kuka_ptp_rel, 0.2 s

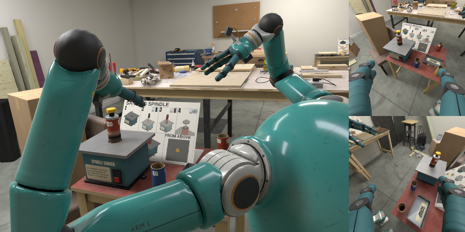R joints 119 62 -17 127 100 -90 127, 387 -30 1157, 41 70 -58, 88 -48 5, 126, tips 0 -75 146, 12 74 147, -12 74 147. L joints 30 85 77 123 -65 98 -76, 358 343 1135, 71 -45 -54, -56 -83 -6, 126, tips 0 75 145, 12 -74 147, -12 -74 147. Torso joints 324. Base. Camera -231 588 1279, 77 -57 -29, -61 -79 -6

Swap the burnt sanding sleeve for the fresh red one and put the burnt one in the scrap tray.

R: PTP_REL {A1 0.15, A2 -0.09, A3 -0.11, A4 0.00, A5 -0.05, A6 -0.03, A7 0.10}
L: PTP_REL {A1 0.01, A2 -0.10, A3 0.08, A4 -0.03, A5 0.01, A6 0.10, A7 -0.06}
SET_base({forward 1.9, left 7.4, turn_left -0.78})
